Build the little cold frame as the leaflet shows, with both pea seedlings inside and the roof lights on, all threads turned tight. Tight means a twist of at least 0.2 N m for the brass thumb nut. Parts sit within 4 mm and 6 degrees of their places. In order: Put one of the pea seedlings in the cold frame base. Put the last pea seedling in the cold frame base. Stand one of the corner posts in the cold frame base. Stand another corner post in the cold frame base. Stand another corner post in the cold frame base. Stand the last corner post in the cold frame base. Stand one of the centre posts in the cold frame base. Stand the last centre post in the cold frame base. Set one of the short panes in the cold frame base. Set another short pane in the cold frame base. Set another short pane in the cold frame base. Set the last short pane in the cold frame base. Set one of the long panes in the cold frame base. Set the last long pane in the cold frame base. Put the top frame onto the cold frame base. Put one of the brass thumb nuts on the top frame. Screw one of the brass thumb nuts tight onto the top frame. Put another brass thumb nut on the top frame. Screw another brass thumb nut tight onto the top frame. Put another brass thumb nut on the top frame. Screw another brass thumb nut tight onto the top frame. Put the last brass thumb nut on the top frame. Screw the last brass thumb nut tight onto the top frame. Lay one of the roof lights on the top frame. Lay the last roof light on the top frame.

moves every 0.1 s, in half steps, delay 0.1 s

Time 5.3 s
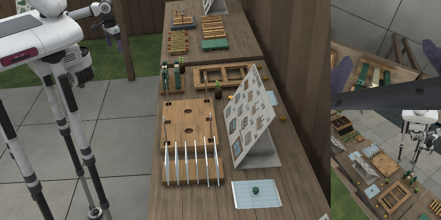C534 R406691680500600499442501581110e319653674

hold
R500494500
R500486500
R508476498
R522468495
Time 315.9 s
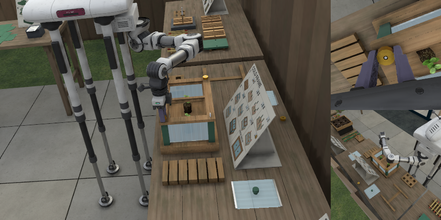C534 R470721551500600500537500593025e509674631

R500502500499612498500
R500502500499612498500
R500502500499612498500
R500502500499612498500
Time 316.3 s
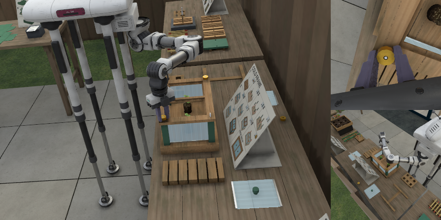C534 R470721551499600500594501535025e509676631

R500502500499606498500
R500500500499568498500
hold
R502500499499504498500
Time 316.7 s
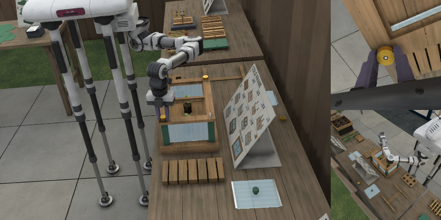C534 R470721551499600500597501475025e509676631

hold
hold
R500502500499494498512
R500502500499480498500
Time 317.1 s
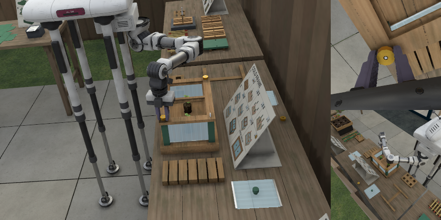C534 R470721551499600500597501476025e509676631

R500500500500442500500e500502500
R500500500500404500500
R500500500500386500500
R500500500501384502500
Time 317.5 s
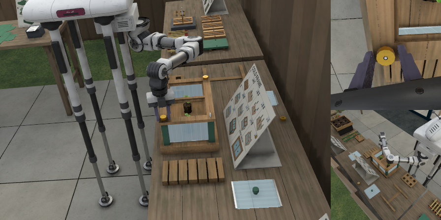C534 R470721551500600500593500535037e509675631

R500500500501382502500
R502500499501382502500
R500498500499382503500e500496500
R500498500499382503500
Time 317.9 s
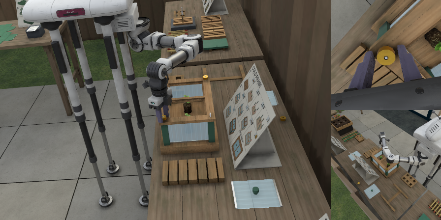C534 R470721550500600500533500594037e509674631

R500500500501382502500
R500500500501382502500
R498502501501382502500
R500500500500382500500e502498504
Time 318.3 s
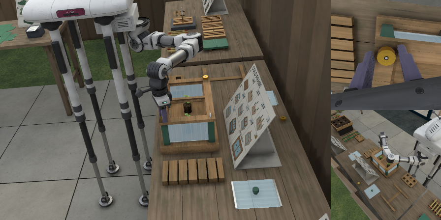C534 R470721551500600500440500580037e509672631

R500500500500382500500
R500500500499382503500
R500500500499382503500
R500500500501382502500
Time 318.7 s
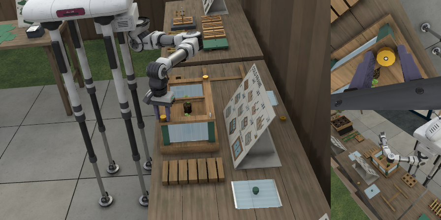C534 R470721551500600500400500505037e509670632

R500500500501382502500
R500500500501382502500
R500500500501382502500
R500500500500382500500
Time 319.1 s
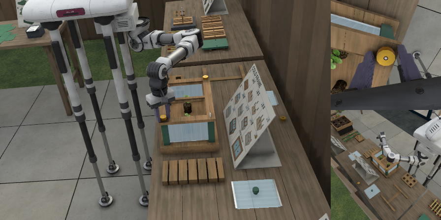C534 R470721551500600500424500435037e508667632

R500500500500382500500
R498500501501382502500
R500500500499382503500
R500500500499382503500
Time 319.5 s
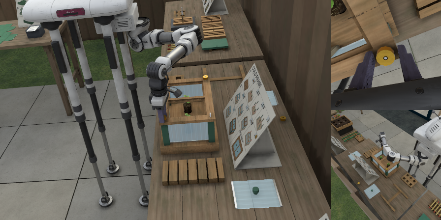C534 R470721550500600500501500400037e508663633

R500500500501382502500e496488502
R500500500501390502500
R500500500500430500500
R500500500500474500500
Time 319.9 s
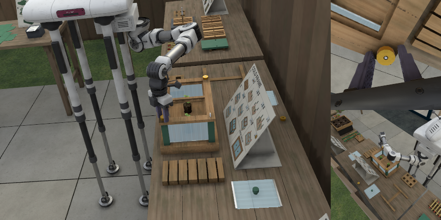C534 R470721551500600500569500427037e507660633

hold
R500500500
R500500500500502500463
R500500500500506500500
R500500500500518500500
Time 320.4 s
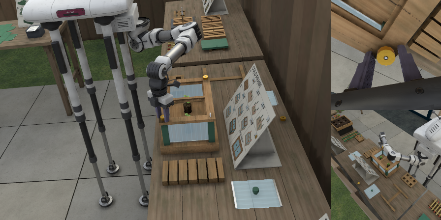C534 R470721551500600500568500426032e507661633

R500500500500556500500
R500500500499596498500
R500500500499614498500
R500500500499618498500
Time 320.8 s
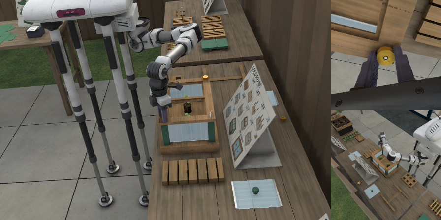C534 R470721551500600500525500403025e508663633

R500500500499620498500
R500498500499620498500
R502498499499618498500
R502498499499618498500
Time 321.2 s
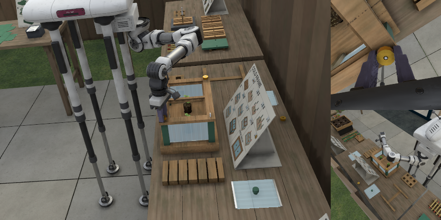C534 R470721551499600500442500419025e508667632

R501498497498618496500
R501498497498620496500
R499498498499620498500
R499498498499618498500
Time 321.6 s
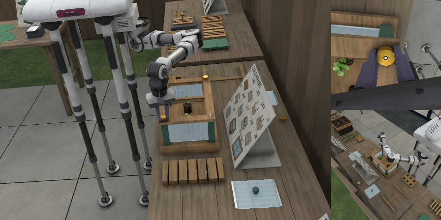C534 R470721551500600501400500493025e509669632

R499498498499618498500e502516499
R499498498499620498500
R499498498497620499500
R499498498497618499500
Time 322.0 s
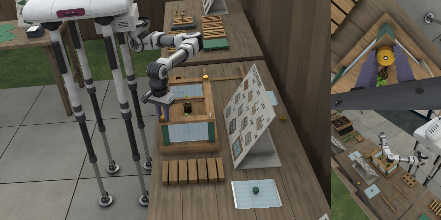C534 R470721551500600501431499572025e509672631

R499498498496618497500
R499498498498620496500
R499498498499620498500
R499498498499618498500
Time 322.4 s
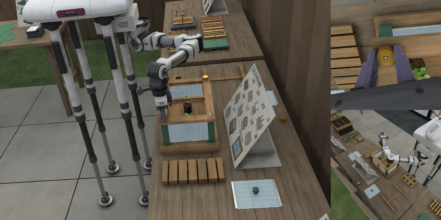C534 R470721551500600500512500599025e509674631

R499498498499618498500
R500498500499620498500
R500496500499620498500
R500496500499618498500
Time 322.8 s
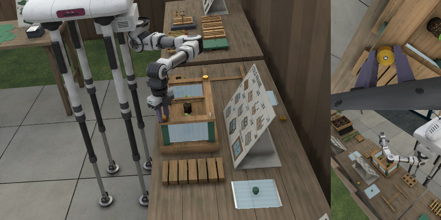C534 R470721551500600500584500555025e509675631

R500496500499618498500e501514497
R500496500498610496500
R500496500499570498500
R500496500499526498500
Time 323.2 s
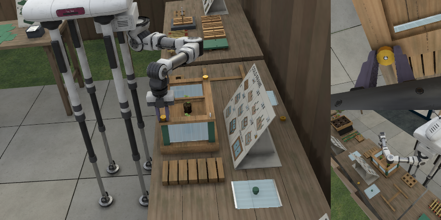C534 R470721551500600500597500477025e509677630

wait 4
R500494500
hold
hold
R500492500500496500512
R500492500500482500500
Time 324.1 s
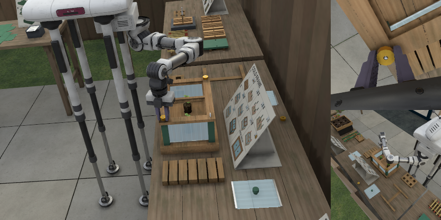C534 R470721551500600500596501473025e509677630

R500492500500442500500
R500494500500404500500
R500496500501386502500
R500502500501382502500
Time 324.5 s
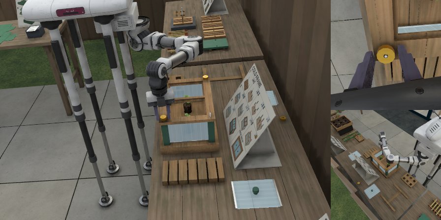C534 R470720550500600500590500543037e509675630

R500502500501382502500
R499502503501382502500
R501500502499382503500
R500500500499382503500
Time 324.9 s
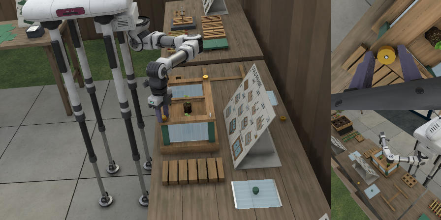C534 R470721551500600500536500593037e509674631

R500500500501382502500e497496499
R500500500501380502500
R500500500501380502500
R500500500501382502500
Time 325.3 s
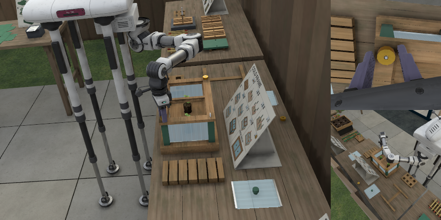C534 R470720551500600500451500587037e509672631

R500500500501382502500
R500500500500382500500e502496504
R500500500500382500500
R500500500499382503500
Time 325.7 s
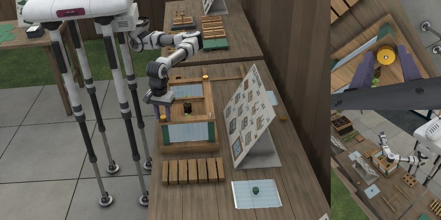C534 R470720551500600500402500518037e509670631

R500500500499382503500
R500500500501382502500
R500500500501382502500
R500500500500380500500
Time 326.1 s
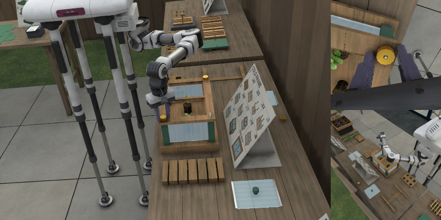C534 R470721550500600500423500436037e508667632

R500500500500380500500
R498500501501382502500
R500500500499382503500
R500500500499382503500
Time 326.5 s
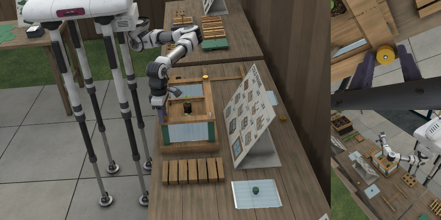C534 R470721550500600500500500400037e508663633

R500500500501382502500
R500500500501390502500e496488500
R500500500500430500500
R500500500500474500500
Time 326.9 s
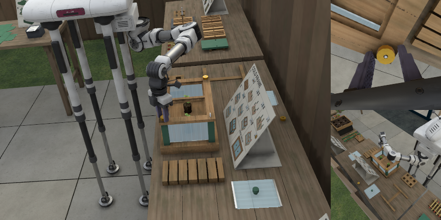C534 R470721551500600500567500426037e507660633

hold
R500500500
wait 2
R500502500
R500504500
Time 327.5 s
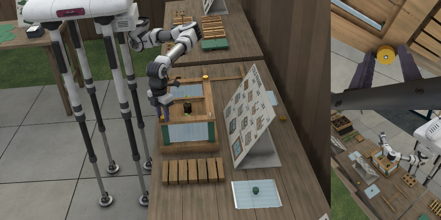C534 R470721551500600500568500427037e507660633

hold
hold
hold
R500500500500506500463
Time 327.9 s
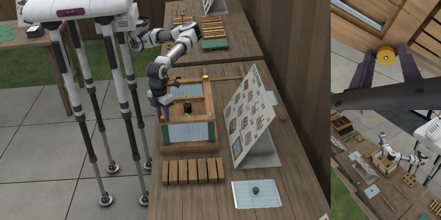C534 R470721551500600500568500426037e507661633

R500500500500518500500
R500500500500556500500
R500500500499596498500
R500500500499614498500
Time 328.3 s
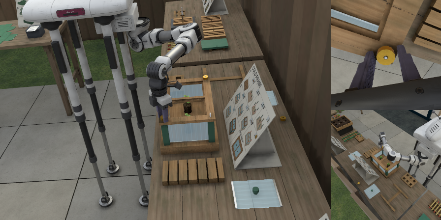C534 R470721551500600500534500406027e508662633

R502500499501618497500
R502500499501618497500
R502500499499618498500
R502500499499620498500
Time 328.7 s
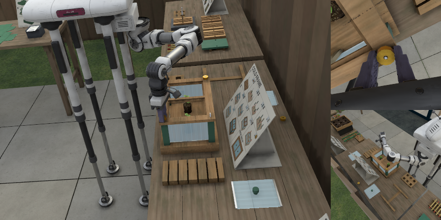C534 R470721551500600500450500413026e508666632

R502500499499620498500
R501498497499618498500
R501498497499618498500
R501498497499620498500
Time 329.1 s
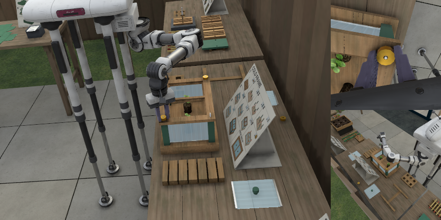C534 R470721551500600500400500494026e509669632

R501498497499620498500e501516497
R501498497499618498500
R499498498499618498500
R499498498499618498500
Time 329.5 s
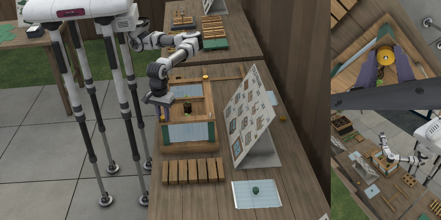C534 R470721551500600500424500565026e509672631

R499498498499620498500
R499498498499620498500
R499498498499618498500
R499498498499618498500
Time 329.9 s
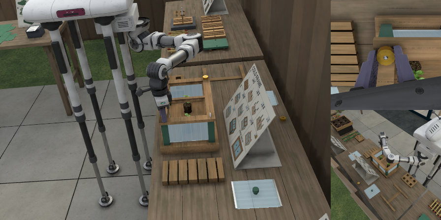C534 R470721551500600501512499599026e509673631

R499498498497620499500
R499498498497620499500
R500498500499618498500
R500498500499618498500e502514499
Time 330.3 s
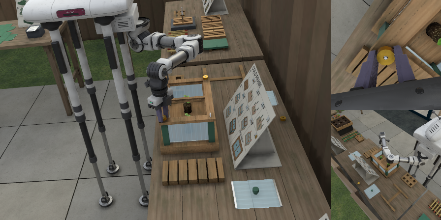C534 R470721551500600500578500563026e509675631

R500498500499620498500
R500498500499620498500
R500498500499610498500
R500498500499570498500
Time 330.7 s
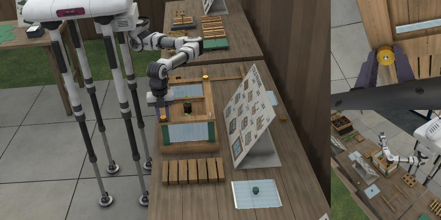C534 R470721551499600500597501476026e509677631

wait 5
R500496500
hold
hold
R500496500500496500511
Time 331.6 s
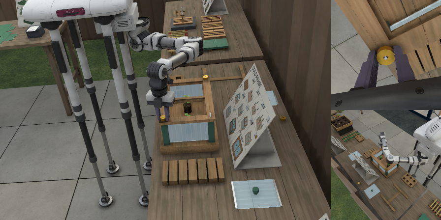C534 R470721551499600500596501471026e509677631

R500496500500482500500
R500496500500442500500
R500496500500404500500
R500496500501386502500
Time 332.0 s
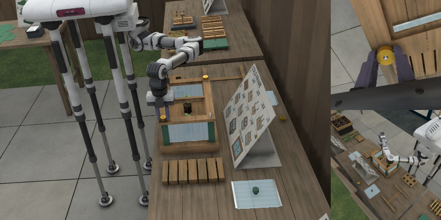C534 R470721550500600500599500510037e509676631

R500500500501382502500e501502502
R500502500501382502500
R498502501501382502500
R500500500501380502500
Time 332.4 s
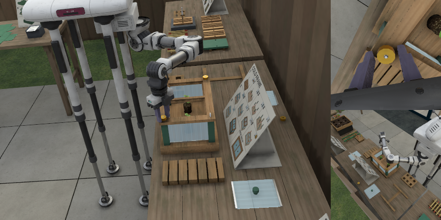C534 R470721551500600500556500583037e509675631

R500500500499380503500
R500500500499382503500
R500500500501382502500
R500500500501382502500
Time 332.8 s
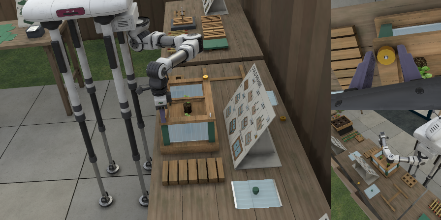C534 R470721550500600500472500596037e509673631

R500500500501382502500
R500500500499380503500
R500500500498380501500
R501500502501382502500
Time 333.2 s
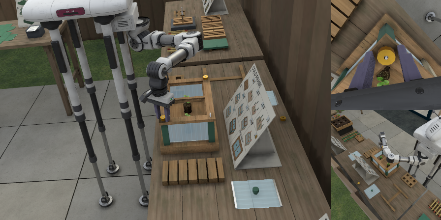C534 R470721550500600500408500539037e509670632

R500500500501382502500e498494501
R500500500501382502500
R500500500501382502500
R500498500501380502500
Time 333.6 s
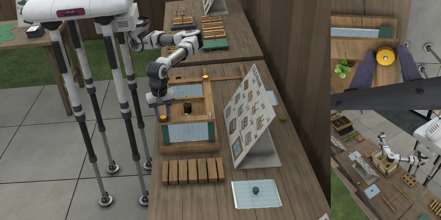C534 R470721550500600500411500455037e509668632

R500500500500380500500
R500500500500382500500
R498500501501382502500
R500500500499382503500
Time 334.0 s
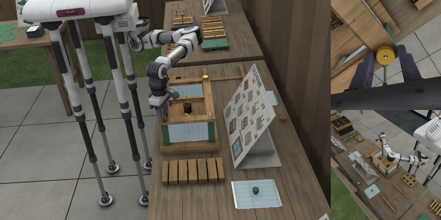C534 R470721551500600500478500402037e508664632

R500500500499382503500
R500500500501380502500e496488502
R500500500501388502500
R500500500500430500500
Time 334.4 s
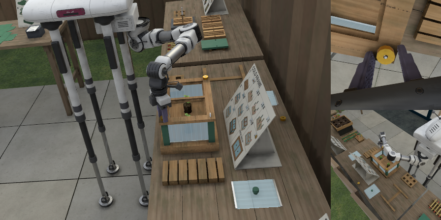C534 R470721550500600500560500420037e507661633

R500500500500474500500
hold
hold
hold
hold
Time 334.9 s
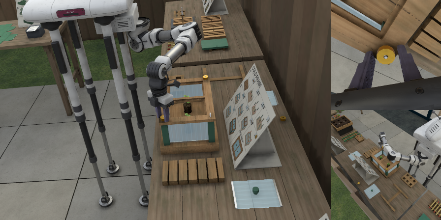C534 R470721550500600500568500427037e507660633

hold
R500502500
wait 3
R500500500500506500463
R500500500500520500500
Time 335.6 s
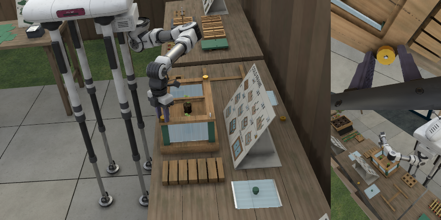C534 R470721550500600500568500427037e507661633

R500500500500558500500
R500500500499594498500
R500500500501614497500
R500500500501618497500
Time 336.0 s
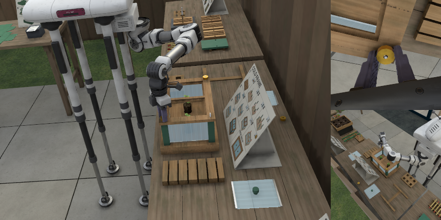C534 R470721551500600500524500403025e507663632

R502500499499618498500
R502500499499620498500
R501500497499620498500
R501500497499618498500
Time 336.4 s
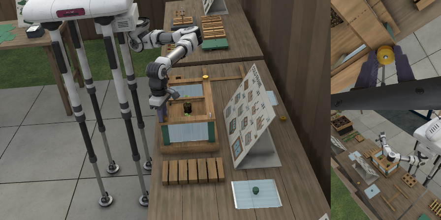C534 R470721551500600501440501420025e508666632

R501498497499618498500
R501498497499620498500
R501498497497620499500
R499498498497618499500e503518496
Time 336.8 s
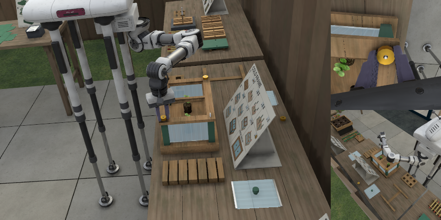C534 R470721551500600501400500495025e509669632

R499498498499618498500
R498498496499618498500
R498498496499620498500
R498498496497620499500
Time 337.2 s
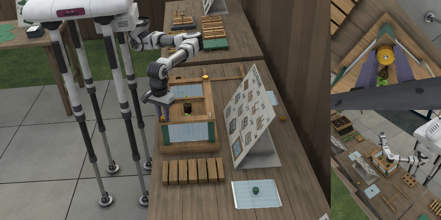C534 R470721551500600501431499573025e509672631

R499498498497620499500
R499498498497618499500
R499498498497618499500
R497498499497620499500
